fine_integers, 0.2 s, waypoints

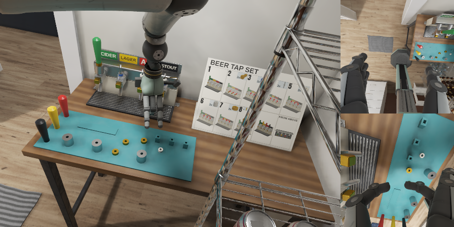R 514 -432 127, -1 0 -100, -93 -36 1, 28, tips 0 -24 129, 23 99 133, 0 22 131, -23 102 129. L 537 144 542, 0 0 -100, 0 -100 0, 126, tips 0 76 145, 23 -74 147, 0 -74 147, -23 -74 147. Base. Camera -111 -552 671, 75 5 -66, 17 -98 12
51449,-43246,12662,25863,-17781,-120,2817,0,-2369,12903,2303,9880,13251,0,2218,13066,-2303,10226,12912,53725,14423,54236,-31401,-7,60,12610,0,7573,14487,2303,-7403,14656,0,-7403,14656,-2303,-7403,14656,0,0,0

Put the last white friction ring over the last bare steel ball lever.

48377,-45990,9339,28553,-13017,-129,2834,0,-2412,12868,2303,10242,12910,0,2267,13058,-2303,10186,12962,53615,14379,54323,-31405,-7,50,12610,0,7573,14487,2303,-7403,14656,0,-7403,14656,-2303,-7403,14656,5,4,1
